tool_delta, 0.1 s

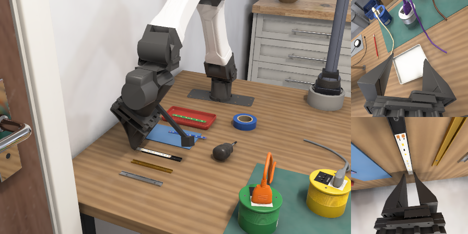R -90 487 797, -51 83 23, -38 2 -93, 22. L 626 377 670, -34 67 -66, -48 48 73, 75. Camera 1282, 0 46 89, 100 0 0

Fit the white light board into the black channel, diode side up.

R485502504501503505500 L500500500
